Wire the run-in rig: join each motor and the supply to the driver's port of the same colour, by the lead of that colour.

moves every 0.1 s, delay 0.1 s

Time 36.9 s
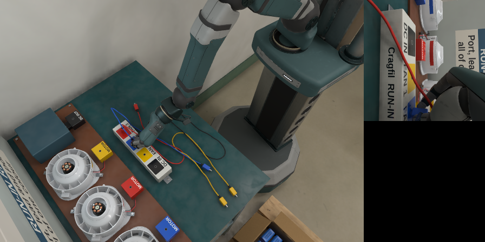C558 R460716362431572513467485407000t513536624i516558626m507544564e533599402

R503509504m500501499
hold
hold
R501504503
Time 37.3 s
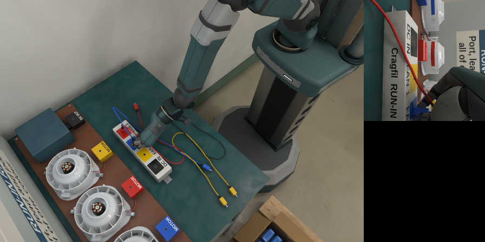C558 R460716362431571513467486407000t512538624i516559626m507545563e533599402

R500502501500500499500
R500501501
hold
hold
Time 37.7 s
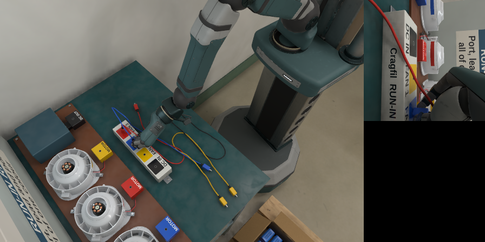C558 R460716362431572513467485407000t512537624i516559626m507545563e533599402

R500501501t507533484i507464481
R500499501t505522490i504475488m500500502
Rt503499498i501498497m500499504
R501498500t502483500i498515499m500499509
R505490500t502480500i498518499m499500507
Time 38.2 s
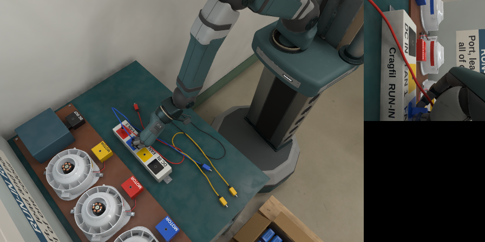C558 R460716362432572513467486407000t513537624i518559626m507545564e533599402

R509479499500499500500t501482501i498517500m500500503
R515467497500498500500t500492501i499507500m500500504
R520457495500498499500t500499500i500501500
R527452492498498497500t500501500i500499500
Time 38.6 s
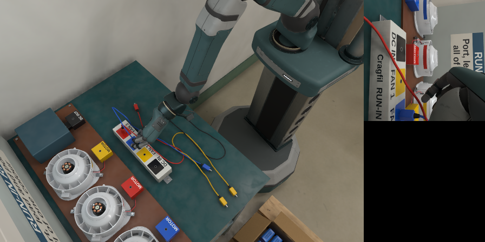C558 R463707362431572512468486406029t515516624i515577625m506544572e538591404

R534454488495499494500
R539465482490502489500
R542479478487505484500
R541494476486507480500
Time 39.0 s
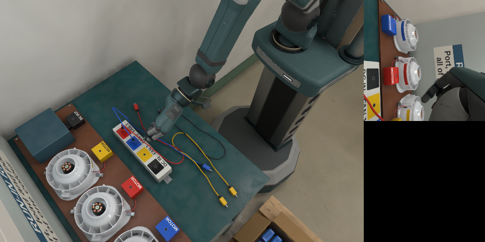C558 R478688356438579505467481407028t515517624i515577625m506544574e555576410

R539505475485509479500
R537513475485510479500
R535518475486511479500
R533523475487511478500
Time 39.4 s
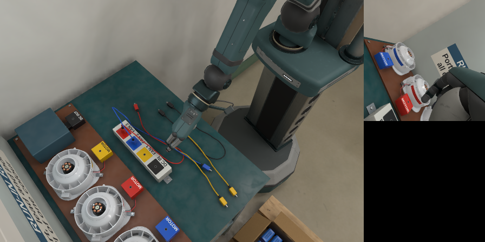C558 R496690346465593492449474418028t515517624i515577625m506544574e561573408

R532526475488512479500
R532529475489512479500
R532531476490512479500
R529532477492512480500
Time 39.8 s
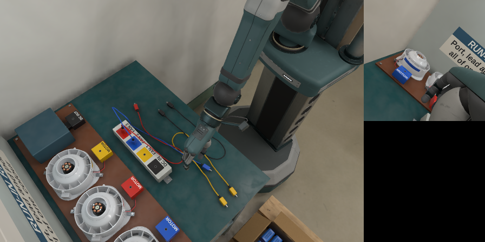C558 R511701335493598479428481433028t515517624i515577625m506544574e560578399

R526531479493512482500
R522528482494510486500
R518524485496507489500
R513519489498503494500
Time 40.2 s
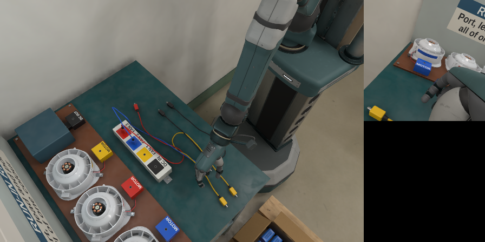C558 R523714326515594468414496448028t515517624i515577625m506544574e558587389

R509513492499500498500
R505506496499500499500
hold
hold
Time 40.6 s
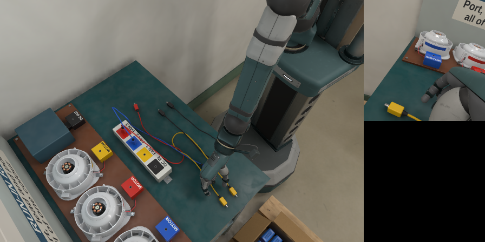C558 R527720322519592466413500451028t515517624i515577625m506544574e558591384

hold
R502502496500499500500t500505500i500496500
R505504491500498500500
R506506488500497500500i500496500
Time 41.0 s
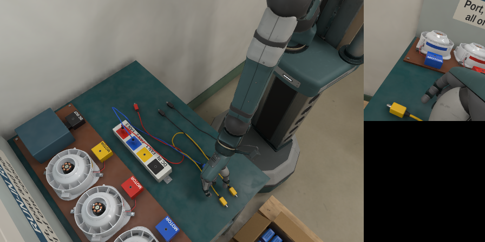C558 R528721321520592466413500450027t515518624i515576625m506544574e558592383

R507507488500497500500t500504500i500496500
R506507490500498500500i500496500
R505507492500498500500t500504500i500496500
R504506494t500504500i500496500
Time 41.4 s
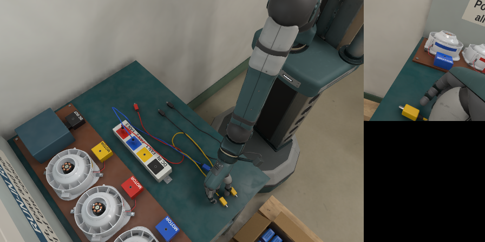C558 R531724316521592467415500447018t516524624i515570625m507544574e559595380

R502504496t500504500i500496500
Rt500504500i500496500
Rt500504500i500496500
Rt499505500i500496500
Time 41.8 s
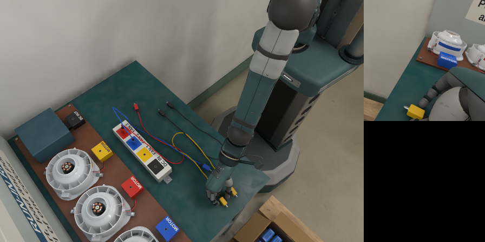C558 R532725315521592467416500446013t516527624i515566625m507544574e559596379

Rt499505500i500496500
Rt499506500i500496500
R499502500499501500500t499506499i500495500
R499503501494506497500t499507499i500495500
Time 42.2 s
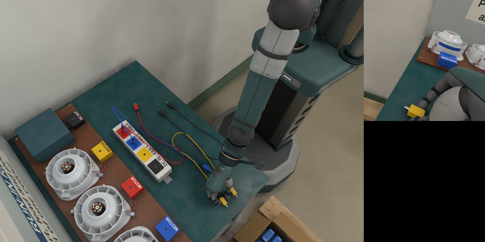C558 R532725314521592467416500446007t516530625i515560625m507544574e560596379

R498503502489511494500t499507499i500495500
R497504502485514493500t500503499i500497499m500500499
R496505502482515493500m500500498
R497505503479515493500m500500497
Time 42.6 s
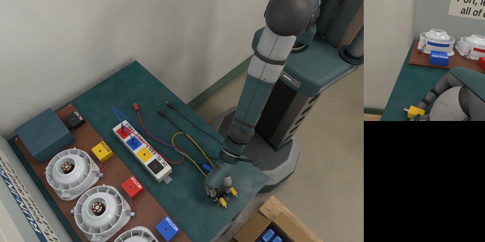C558 R532725314522582448408500461003t516533625i516558626m507544574e558599377

R497505503478513493500
R497505502479511494500
R497504501482508496500
R498503501489505498500
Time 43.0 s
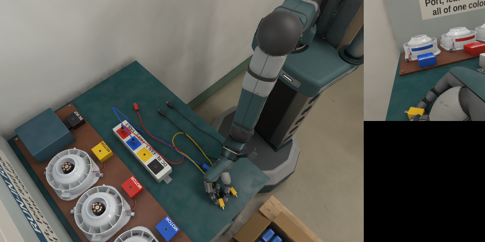C558 R531726314518563424403500477004t516532624i516558625m507544572e555608373

hold
hold
Rt499506499i501496499m500500499
R498499501t500517495i502486495m500500498
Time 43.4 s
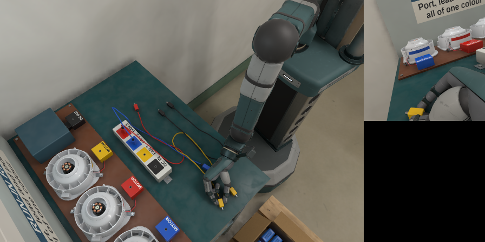C558 R530726314516555418402500481004t516532624i516558625m507544572e554612372

R496493502500501500500t502528489i505475488m500500497
R492484505501501501500t503530486i506472485m500500497
R485479510506499507500t502522491i504478490m500500497
R477477514511497514500t501514495i503486494m500500497
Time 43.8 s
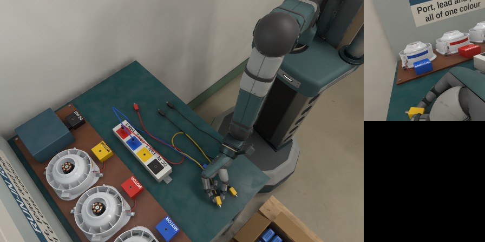C558 R528721315514557419402498481001t516535624i516557625m507544568e554609374

R472478516516494518500m500500497
R470481517519492520500m500500497
R470484517520491521500m500500497
R470486517521490520500t502516495i502483494m500501498
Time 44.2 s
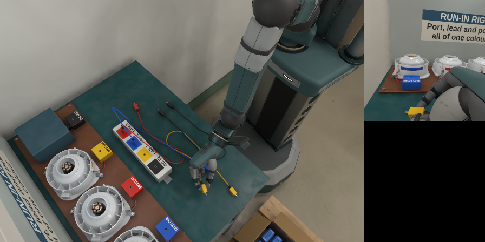C558 R517714322504574433406480472001t516534624i517558625m507544565e552597383

R470488517522490520500t502519493i502480492
R470489517521489519500t502518493i502481492m500501499
R470491517522488518500t503520493i503481492
R470492517522488518500t503523491i504478490
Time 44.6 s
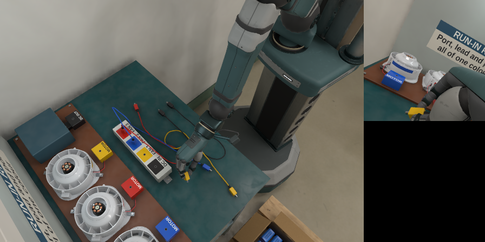C558 R502709331485592463423466446002t516534624i517557625m507545563e551590391

R470493517522487517500t504526489i503474487
R471495517523487517500t504528487i502471484
R471496517523486516500t505531485i505469482
R471498518522486515500i506469483
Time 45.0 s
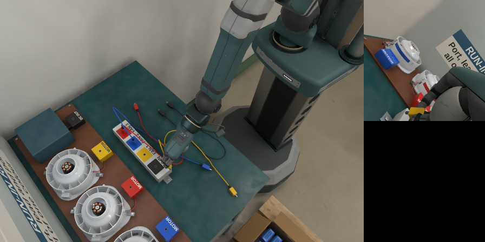C558 R488707339466593489445471421001t515535624i516557625m507545562e549587397

R471499518522486514500
R472501517520487513500
R476502515517489511500
R479503513514491508500
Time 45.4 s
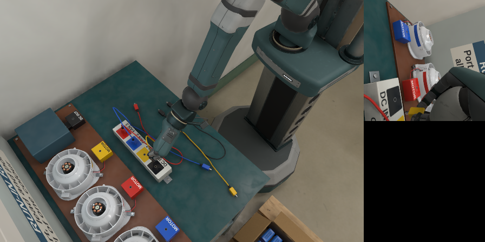C558 R476706346449586507465487407001t515535624i516557625m507545562e546587400

R484505510508495505500t505529487i506472485
R489508508503499502500t504522492i504478490
R494505504t503516495i503484494
R498501502t502514495i502486494
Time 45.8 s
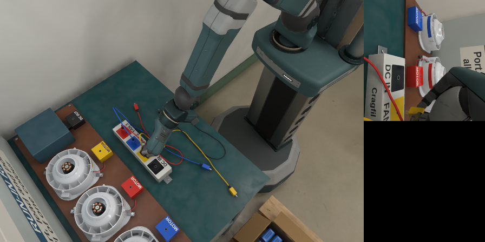C558 R469708351441580514473497404002t516535624i516557625m507545562e542590400

R500500501500500500500i502486495
hold
hold
R500502500501500499500
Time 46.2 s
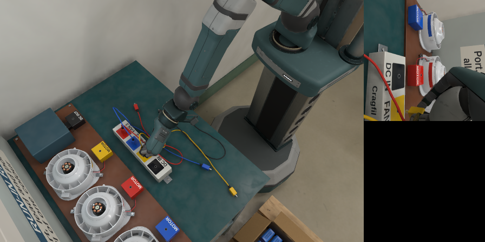C558 R469709351441580514473497404002t517534624i516558625m507545562e542590400

R501504500501500498500
R501506500
R500506500500500499500
R500505500
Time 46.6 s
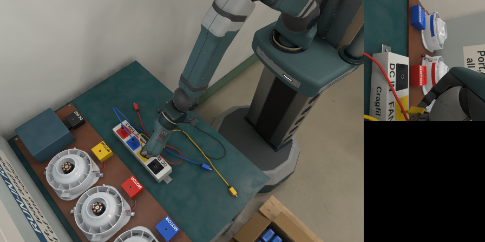C558 R469711351443581515473499404002t517535624i516558625m507545562e541591400

R500504500t500515495
R500505500500500500500
R500505500
hold
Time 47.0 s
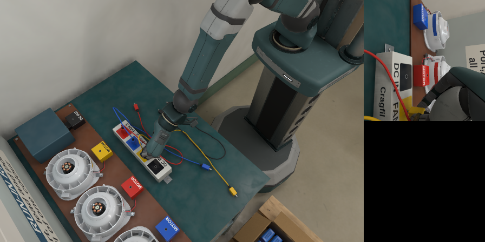C558 R469712351443581515473499404002t517535624i516558625m507545562e540593399

Rt501519493i504481492
Rt501522491i504478490
Rt502525490i504475488
R500502501t503528488i503472486
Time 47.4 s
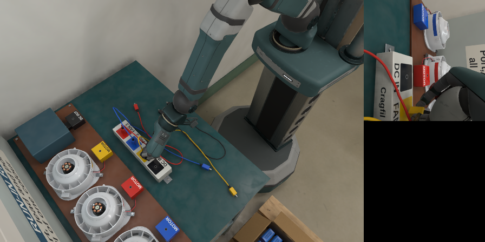C558 R469713351443581515473499404001t516535624i519558625m507545562e540593399

Rt504531486i504469484
Rt504532484i506468482
Rt504533484
R500503502
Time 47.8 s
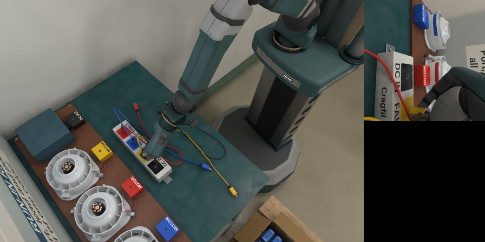C558 R469713351443581515473499404001t515536624i516558625m507545562e540593399

R501505503501500500500
R502508504
R501509504502500499500
R501511505
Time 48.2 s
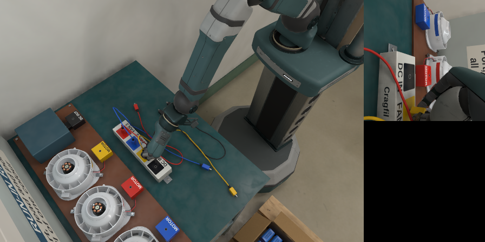C558 R469714351443581515473499404001t515536624i516558625m507545562e540594399

R501511505502500499500
R502512506
R502514506
R502513506
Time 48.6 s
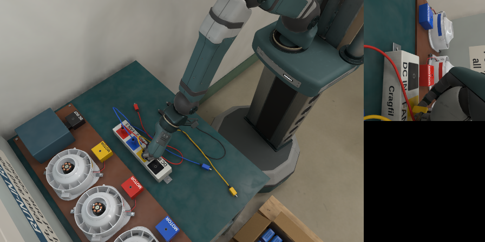C558 R469716352442580516474500403000t512539623i515561626m507545562e539595398

hold
R500507503
R499501500500501498500
R498498499
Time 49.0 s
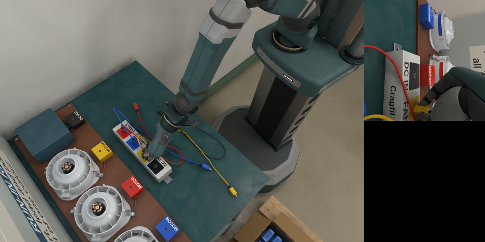C558 R470716352443581516473500404000t512540622i515562626m507545562e539595398

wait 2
Rt506529486i507464482
Rt505524489i506469485m500499501
R500501501t503505497i502488495m500499505
R500501501t502485501i500509499m500499507
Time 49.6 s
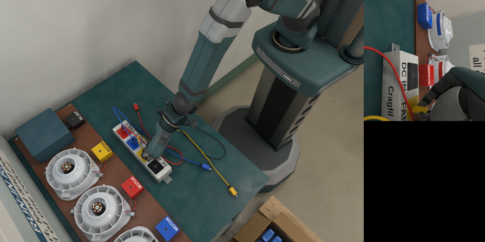C558 R469715352444581516473500404000t513538623i516561626m507545563e539594399

R501499501t502480502i499515500m500499506
R504489500500499500500t502478502i499517500
R507477498t500489501i499510500m499500502
R511463498500498500500t500497500i500503500m499500505
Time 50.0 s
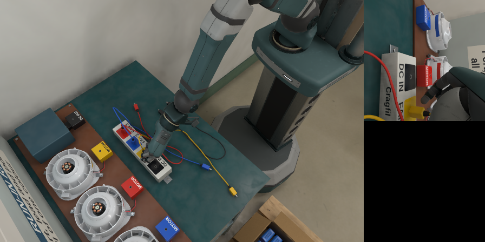C558 R470714352444581516473500404023t515520625i515574625m507544570e540593399

R516452500i500499500
R521448510499501498500m500500503
R523453524498505495500
R520475541497511492500
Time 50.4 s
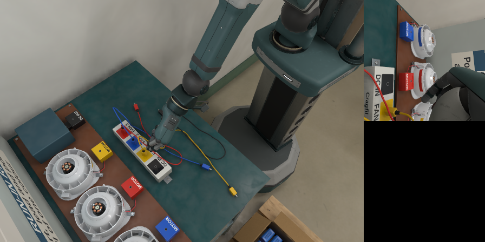C558 R478692354445582515473499404028t515517625i515577625m506543574e552579406

R515498554496515491500
R509518557496517491500
R505530555497518491500
R501537550497517492500
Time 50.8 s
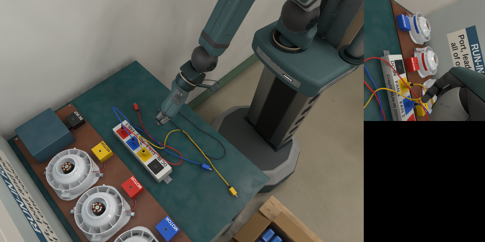C558 R485691373458588519455498410028t515517625i515576625m506543574e559571417

R499540543497515494500
R497538533498511497500
R496534524499507498500
R497526515500504499500
